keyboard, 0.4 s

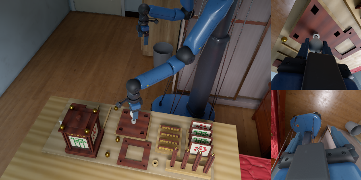R 52 957 1406, 0 100 0, -34 0 94, 94. L -11 1057 822, 0 100 0, 33 0 -94, 42. Base. Camera 1940, 0 72 69, 100 0 0

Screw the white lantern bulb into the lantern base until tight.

L> f8 s2 x2
